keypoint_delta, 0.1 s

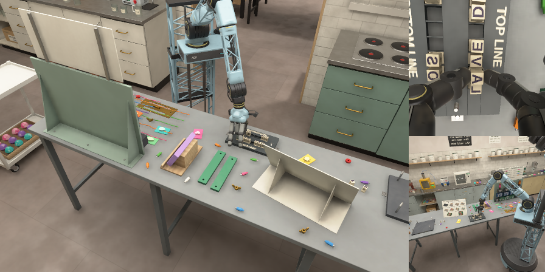R 202 1137 1286, 15 97 -17, -47 -8 -88, 12, tips 0 -19 176, 30 95 176, 0 16 178, -30 103 173. Base. Camera 1192, -1 66 75, 100 1 0

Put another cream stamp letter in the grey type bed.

R500504500495498490506500511t500508497m500488496r500505497 B500500500
